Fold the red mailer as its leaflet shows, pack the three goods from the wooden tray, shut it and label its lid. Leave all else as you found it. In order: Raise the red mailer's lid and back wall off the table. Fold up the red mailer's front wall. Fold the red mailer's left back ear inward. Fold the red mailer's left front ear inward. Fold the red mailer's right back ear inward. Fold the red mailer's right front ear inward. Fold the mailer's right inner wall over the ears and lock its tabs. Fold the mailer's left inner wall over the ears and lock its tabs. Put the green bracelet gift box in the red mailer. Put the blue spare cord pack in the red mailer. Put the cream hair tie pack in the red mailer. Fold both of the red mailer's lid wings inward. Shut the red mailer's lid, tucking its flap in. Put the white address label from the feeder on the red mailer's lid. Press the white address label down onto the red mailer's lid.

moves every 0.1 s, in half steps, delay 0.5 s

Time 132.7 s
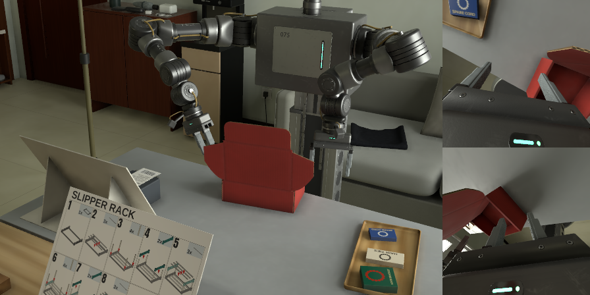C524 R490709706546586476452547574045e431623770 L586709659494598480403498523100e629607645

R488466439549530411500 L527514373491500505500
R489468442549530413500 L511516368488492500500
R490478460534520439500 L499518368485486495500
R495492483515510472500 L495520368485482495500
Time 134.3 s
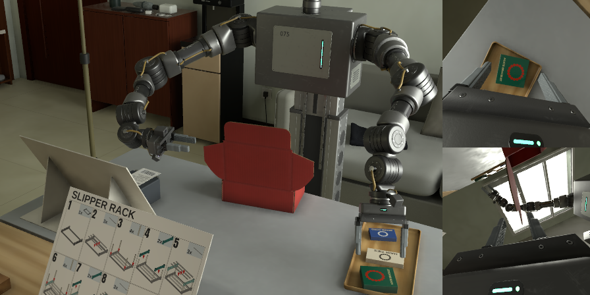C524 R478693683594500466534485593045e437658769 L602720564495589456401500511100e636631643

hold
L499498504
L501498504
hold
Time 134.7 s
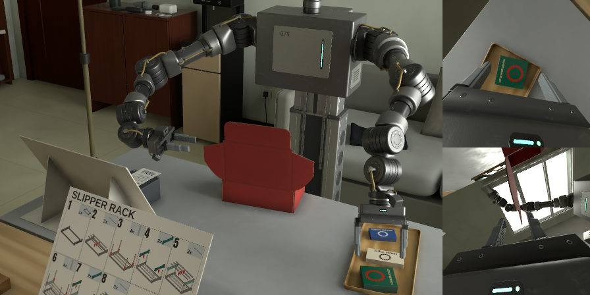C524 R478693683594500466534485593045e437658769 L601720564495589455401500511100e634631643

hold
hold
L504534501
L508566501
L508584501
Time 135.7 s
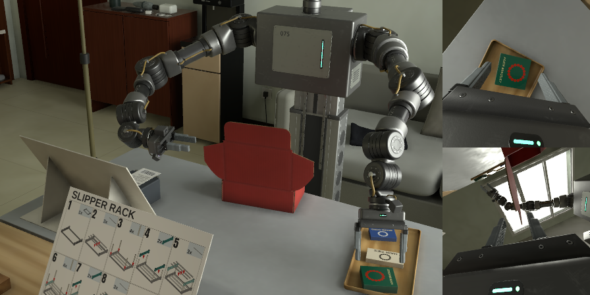C524 R478693683594500466534485593045e437658769 L602726565495589455401500511100e633636644

L502500500500500500497
hold
L500498500500500500497
hold
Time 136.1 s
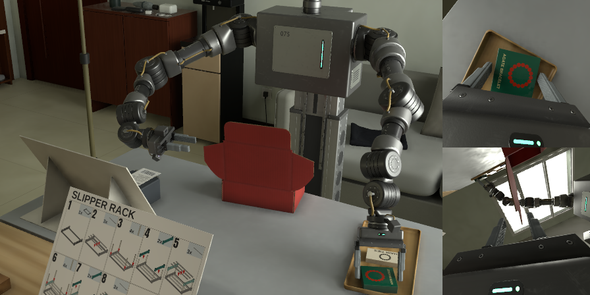C524 R478693683594500466534485593045e437658769 L602738565495589456401500511097e628646646

L500500500500500500497
hold
L500500500500500500497
hold
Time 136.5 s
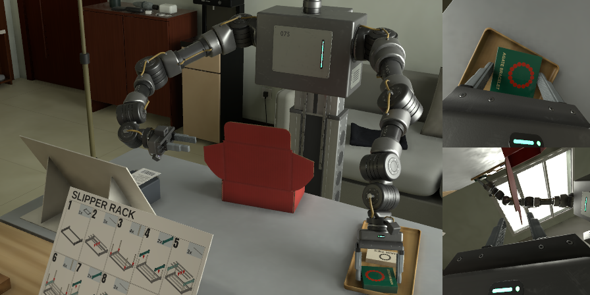C524 R478693683594500466534485593045e437658769 L603739565495589455401500511088e628647646

hold
L499492504
L499456518
L498418536e580422485
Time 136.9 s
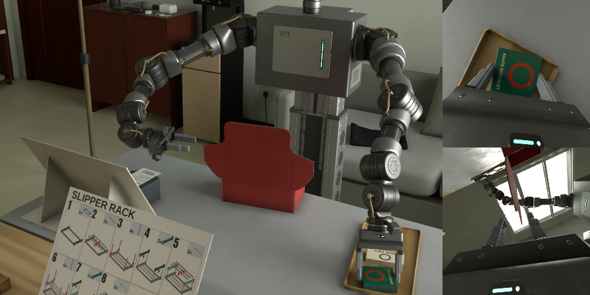C524 R478693683594500466534485593045e437658769 L603739565495589455401500511084e628647646

L494414572e601430490
L491436604e599452502
L489452620e578464507
L488458624e558466507
L487468628502494500500e536474504
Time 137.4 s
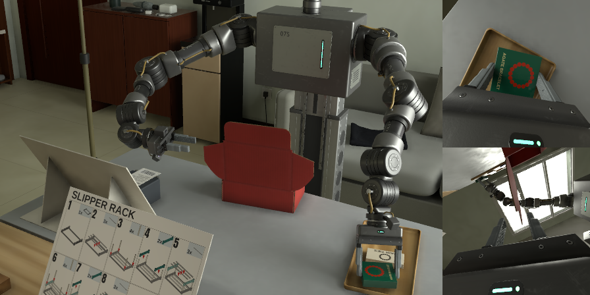C524 R478693683594500466534485593045e437658769 L602734567495589455401500511084e631643645

L487474628502486500500e510482500
L485482627500480500500e477480494
L487492630500476500500e447476489
L487496632502472500500e411462488
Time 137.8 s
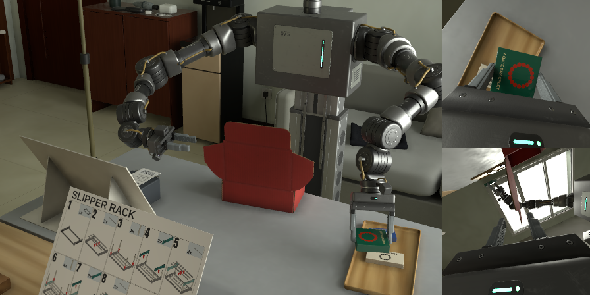C524 R478693683594500466534485593045e437658769 L600720591495589455401500511084e653629645

L487498632502470498500e380448493
L487496632502470498500e354440503
L489496632500472498500e331440519
L487498632500470498500e320452536
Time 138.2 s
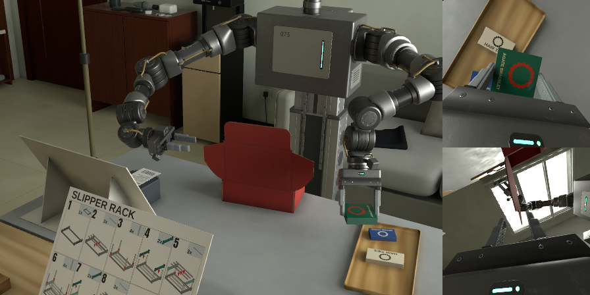C524 R478693683594500466534485593045e437658769 L598716613499589454400500501084e653626645

L477496626500474498500e317466555
L453498614502492498500e329474569
L425498601500514498500e339478583
L398500581500534498500e372488578
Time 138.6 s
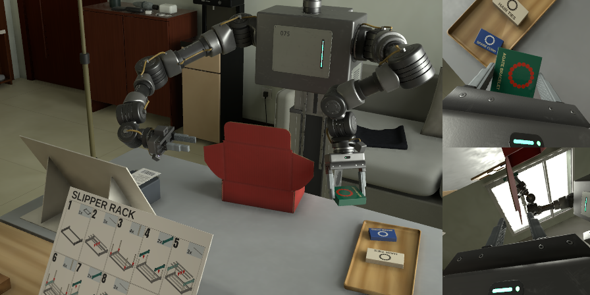C524 R478693683594500466534485593045e437658768 L595716640508589455402499481084e632617643

L383502562500546498500e409498564
L375504547502552500500e439502549
L374506540502554500500
L379506533500554500500e470518523
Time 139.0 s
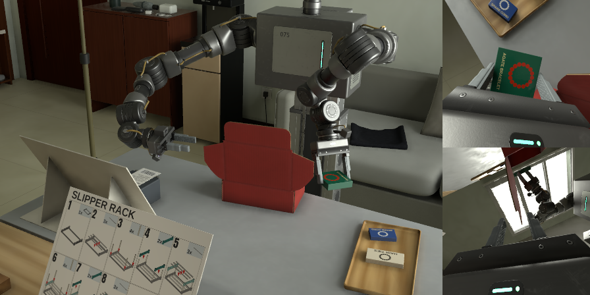C524 R478693683594500466534485593045e437658769 L588715664513589457404499471084e596609653

L392506527500548502500
L426506518500534502500
L458504509500520502500
L483500503500510500500
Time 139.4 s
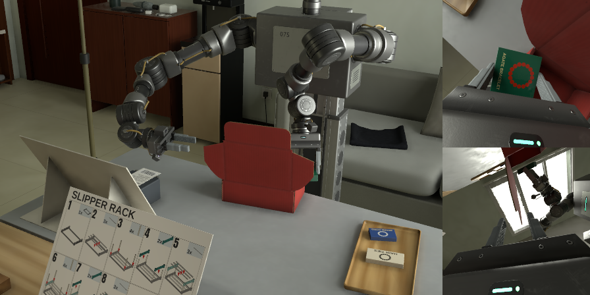C524 R478693683594500466534485593045e437659769 L560716677497589455400500508084e572609669

hold
hold
hold
L500500500
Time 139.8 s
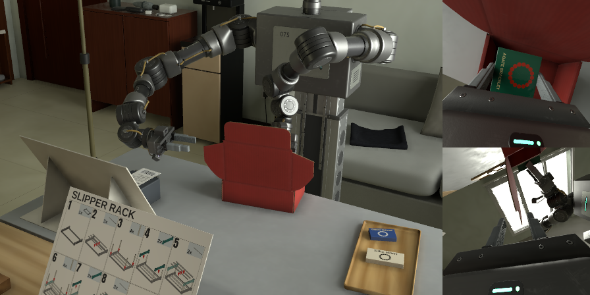C524 R478693683594500466534485593045e437658769 L544717681486589457405500531084e570611671

L500506498
L497534491
L495564483
Re500500502 L494582485e514590478
L498580489e515592480
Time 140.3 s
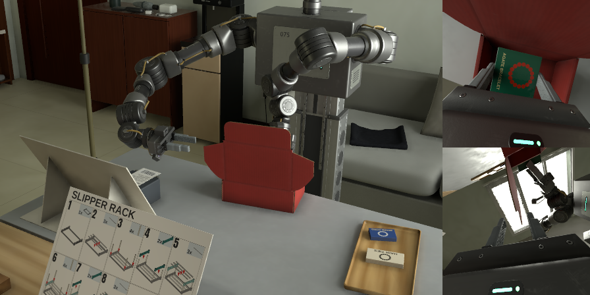C524 R478693683594500466534485593045e437658769 L543717681485589457406500534084e569612672

L500568498e512576488
L500548500500500502500e513558492
L500530502e513544494
L502516502500500500515e513532492
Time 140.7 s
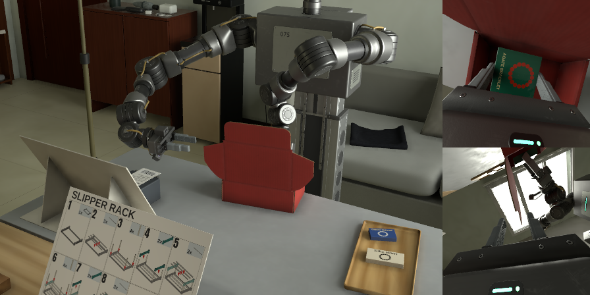C524 R478693683594500466534485593045e437658769 L542725679485589457406501534084e570618670

L500508500e507516497
hold
hold
L502494502
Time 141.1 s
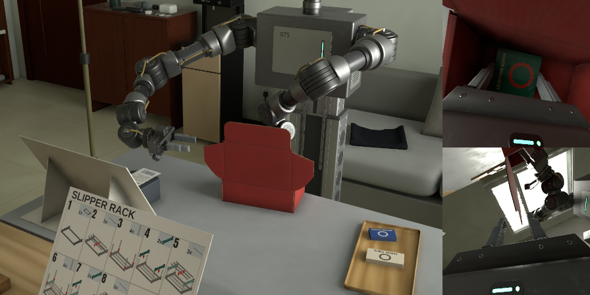C524 R478693683594500466534485593045e437658769 L542738678485589457406500534084e573634668

L502458500
L502416500e495424493
L503386505e487380508
L516388511502496500497e490374515
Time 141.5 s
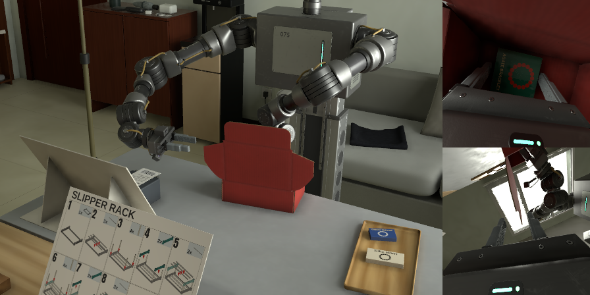C524 R478693683594500466534485593045e437658769 L542740678485589457406500534099e574638667

L548418506507470505500e505392507
L582458495517440509500e531434485
L604486484520424511497e555470462
L612498484522420512500e578490444
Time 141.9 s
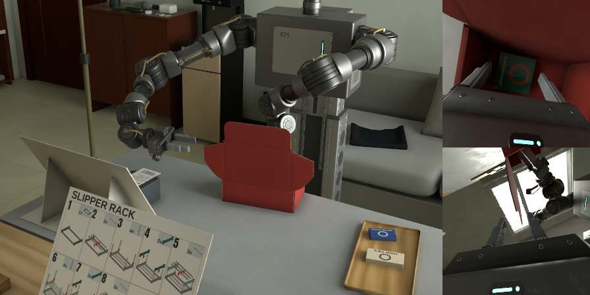C524 R478693683594500466534485593045e437658769 L542729678485589458406500534099e574631666

L614504484522418512497e593498438
L614502484522418512500
L614500484520418513497e634508435
L610502482520422511500
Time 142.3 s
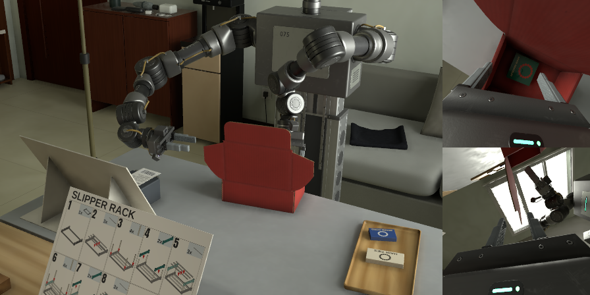C524 R478693683594500466534485593045e437658769 L556714678493592462400493500093e578609664

L603504466520426511497
L594506446517434509500
L580510422513450508497e677520486
L562512403509466506500e660536500
